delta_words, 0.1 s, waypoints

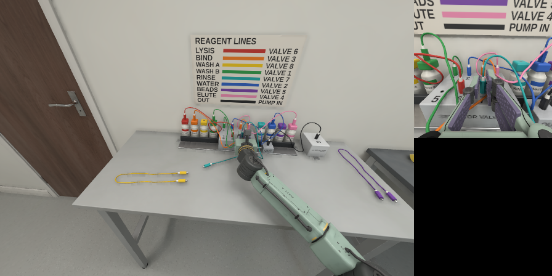R 171 413 616, 10 9 99, 100 -1 -10, 13. Base. Head 6 36. Camera 1364, 0 58 81, 100 0 0

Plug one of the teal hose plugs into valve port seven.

R down 6 tipleft 1 close 13 B500500500 E500501
